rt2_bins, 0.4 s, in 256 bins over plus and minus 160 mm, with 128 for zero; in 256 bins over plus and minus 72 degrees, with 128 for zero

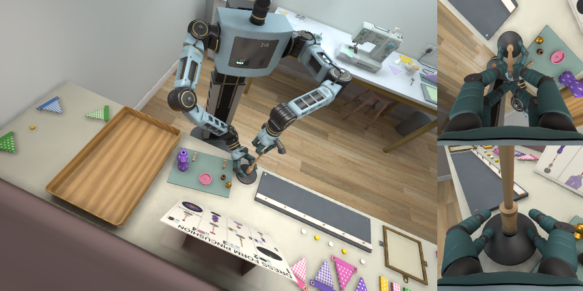R 511 8 42, 79 44 -43, 48 -87 0, 59, tips 19 -38 131, 19 37 131, -19 37 131, -19 -37 131. L 494 5 247, 0 0 -100, 27 -96 0, 4, tips 19 10 130, 19 -10 131, -19 -6 130, -19 4 131. Base. Camera 865 -350 937, -49 21 -85, 14 98 16

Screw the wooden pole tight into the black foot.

0 128 128 128 128 128 128 121 128 128 128 128 128 128 128 128 128 128 128 128 133 139 128 128 128 45 255 128 128 128 128 128 128 128 128 128 128 128 128 128 128 128
